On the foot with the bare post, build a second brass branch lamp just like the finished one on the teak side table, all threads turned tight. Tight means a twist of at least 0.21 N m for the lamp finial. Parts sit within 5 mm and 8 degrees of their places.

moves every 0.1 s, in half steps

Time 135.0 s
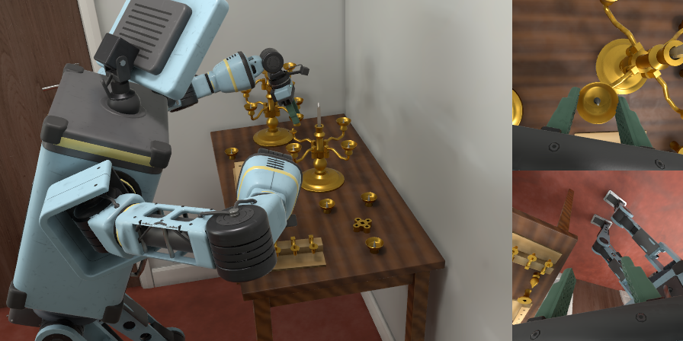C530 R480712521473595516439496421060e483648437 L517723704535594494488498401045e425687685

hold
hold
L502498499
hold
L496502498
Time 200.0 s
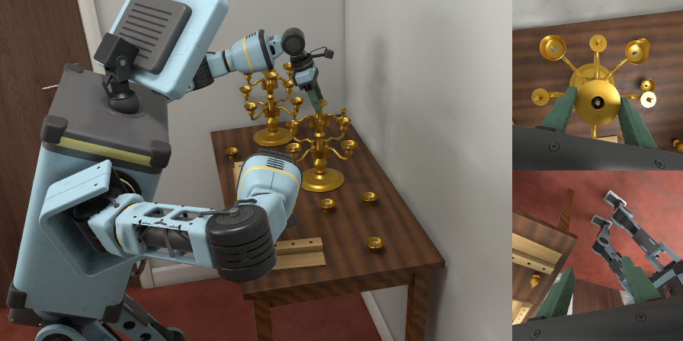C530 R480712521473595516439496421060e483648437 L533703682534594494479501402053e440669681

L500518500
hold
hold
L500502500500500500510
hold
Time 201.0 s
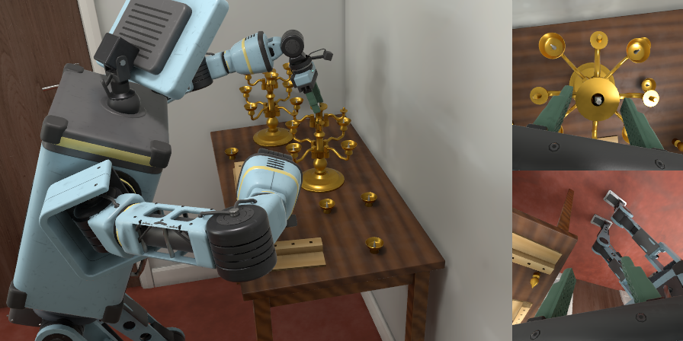C530 R480712521472595516439496421060e483648437 L532702683534594494479501402063e439670682

L472434495498498501500e482472510
L461434481501496504500e476470512
L447452448501496507500
L437480415500494510487
L433504397502492512500
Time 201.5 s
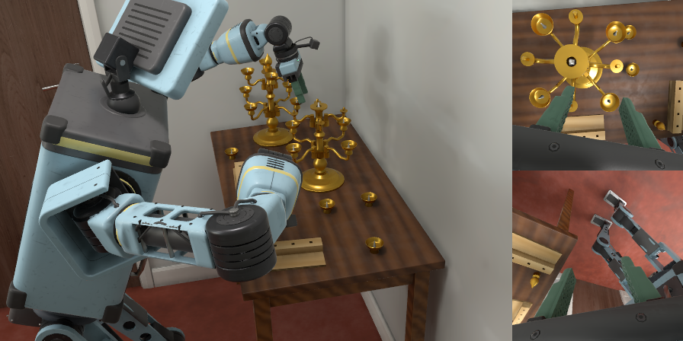C530 R480712521472595516439496421060e483648437 L519691669530595496484501401052e432665685

L435520393502492512500
L439534395499492511500
L442546395499492511500
L444554398499492511500e506510498
L445562400500494513500e513512494
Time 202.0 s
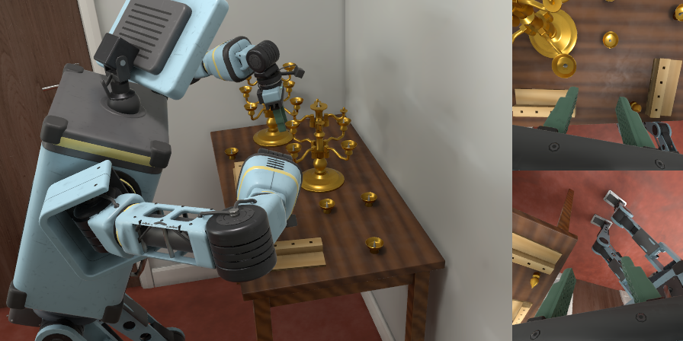C530 R480712521472595516439496421060e483648437 L502702642520598499491501400050e430667686

L448568406499494511500e522520489
L449576407499492511500e528526487
L451584413499492511500
L455586418499492511500
L457594424499492511500
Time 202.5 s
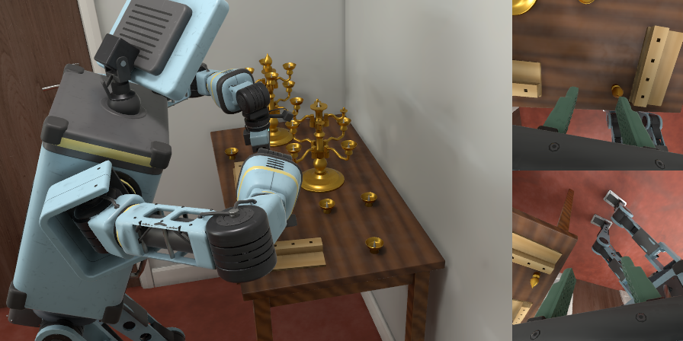C530 R480712521473595516439496421060e483649437 L489724619510599500498500400050e437675682

L460598430499494511500
L463600437499494511500
L468600446498492510500
L479584463498494507500e514540476
L486564477499496506500
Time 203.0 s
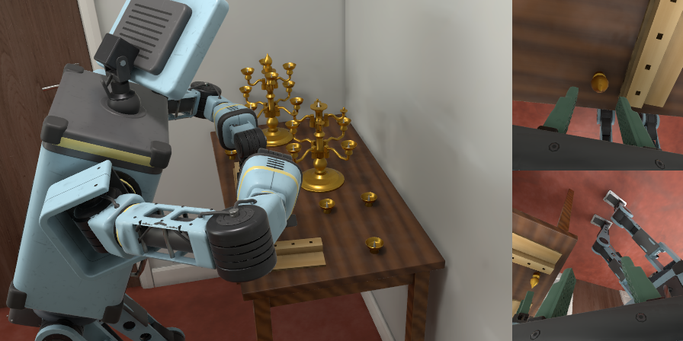C530 R480711521473595516439496421060e483648437 L481748606501600500504500400050e444689675

L494534489
L497514497
hold
hold
L498518501
L498540501
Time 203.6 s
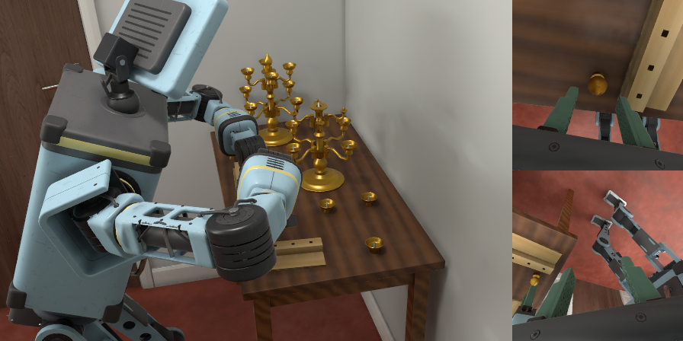C530 R480712521473595516439496421060e483648437 L480751605501600500505500400050e444692673

L500552500
L500552500
L500542500
L500526500
L500512500
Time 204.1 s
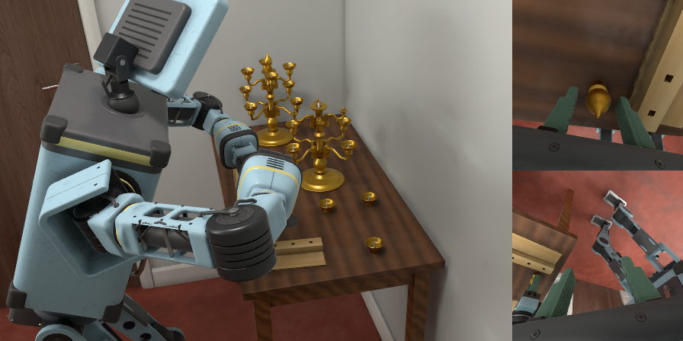C530 R480712521473595516439496421060e483648437 L480764605500600500505500400050e443697672

hold
hold
L500500500500500500460
L500500500500500500460
L500500500500500500460
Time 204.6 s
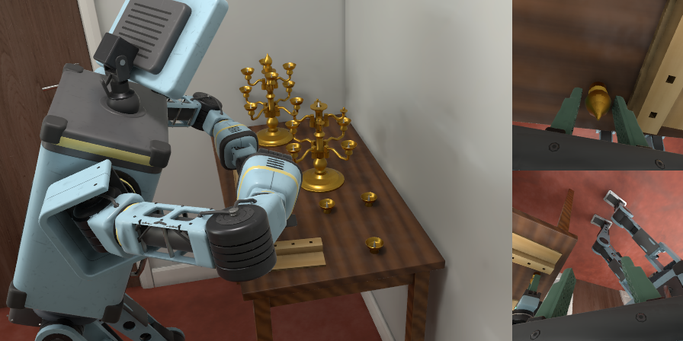C530 R480712521473595516439496421060e483648437 L480765605501600500505500400033e443697672

L500500500500500500467
hold
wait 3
L501476502500492500500
L505448506500482500500
L516426523500460500500e497464518
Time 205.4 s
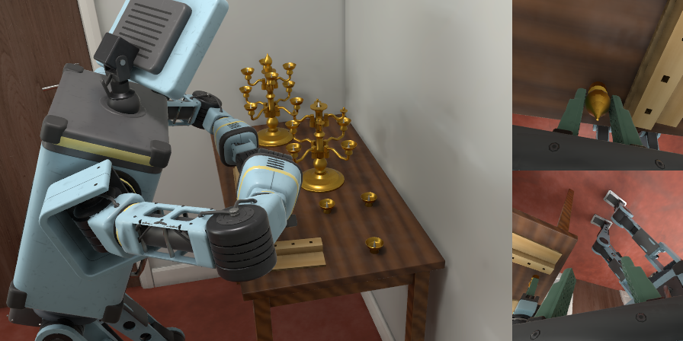C530 R480712521472595516439496421060e483648437 L481760606501600500511500401031e443695673

L526418541500438500500e492458525
L535416554500426500500e486458524
L539420559500422500500e485462523
L544422562500422500500e487462519
L542426564500424500500
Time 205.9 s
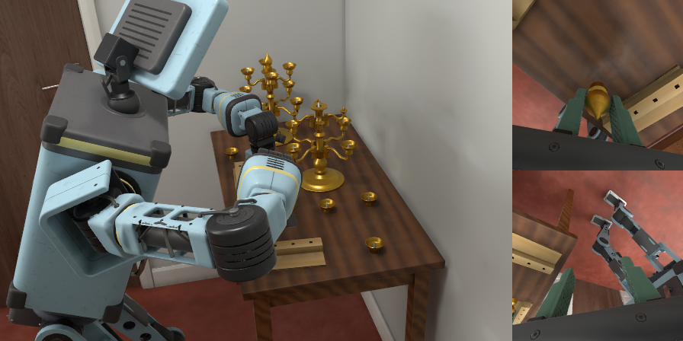C530 R480712521472595516439496421060e483648437 L490738619501600499569499428031e440685679

L543424568500424500500
L543428568500424500500
L545430569500422500500
L543432568501424502500
L546432568501424502500e508468501
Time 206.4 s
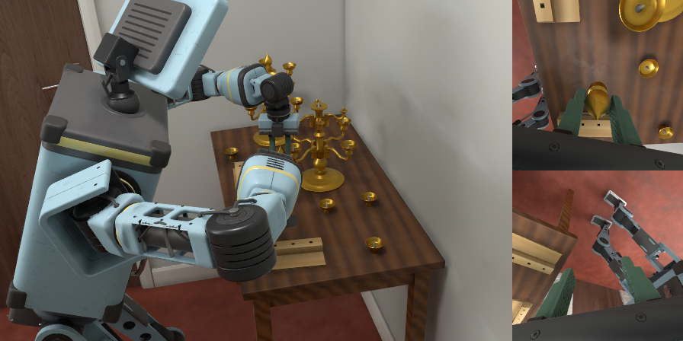C530 R480712521473595516439496421060e483648437 L502719637500600499600500492031e439677681

L548434570502424499500
L547436573502424499500
L547436573502424499500
L549438574502424499500
L549440574500424500500
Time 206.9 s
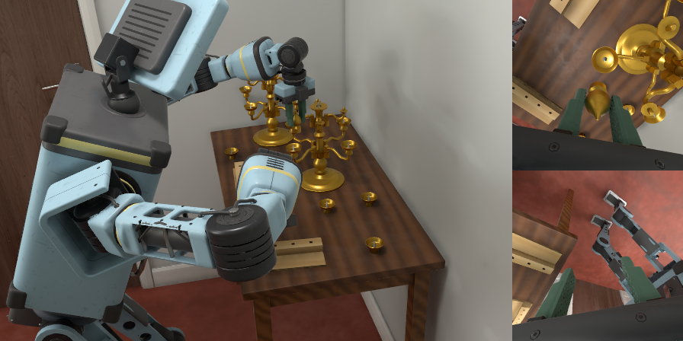C530 R480712521473595516439496421060e483648437 L515702657501600499581499559031e444670679

L550444576500424500500e533462478
L553446576502424499500
L550456573503430500500
L548464570503436500500
L539482559502444499500
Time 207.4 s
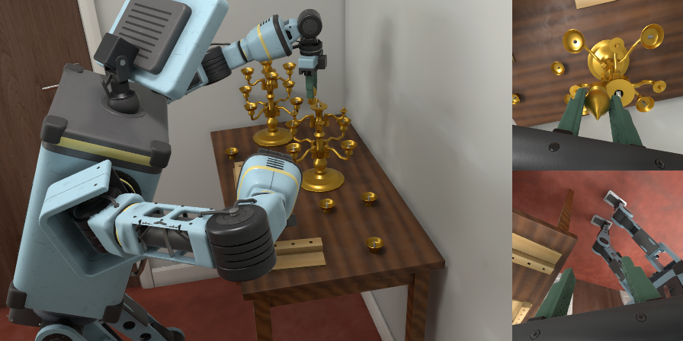C530 R480712521473595516439496421060e483648437 L528689676501600499526501596031e455660670

L530502545502454499500
L519512529503472500500
L509506511503488500500
hold
L500500500
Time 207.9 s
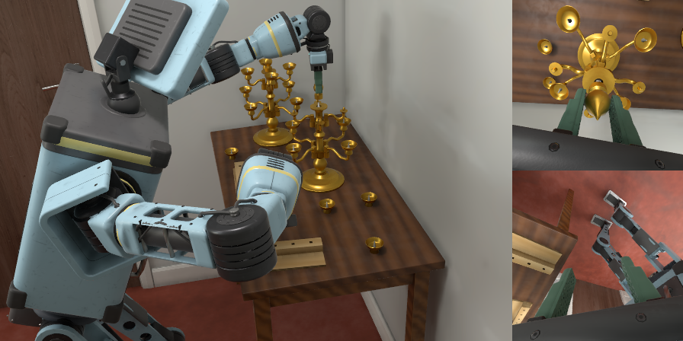C530 R480712521473595516439496421060e483648437 L533689683502600500503500600031e460657664

hold
hold
L500510500
L498518501502500499500
L498518501
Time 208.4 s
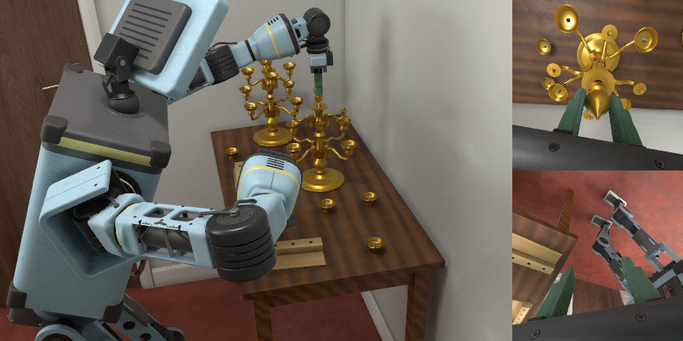C530 R480712521473595516439496421060e483648437 L533692683502600500503500600031e460659665

L500512500
L502508499
L500508500
L500506500
hold
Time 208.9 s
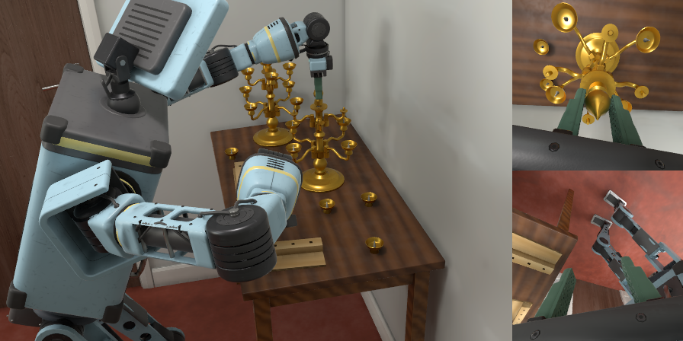C530 R480712521473595516439496421060e483648437 L533694683502600500503500600031e459660666

hold
L500502500
L500506500500508500500
L500506500500548500500
L500500500500590500500
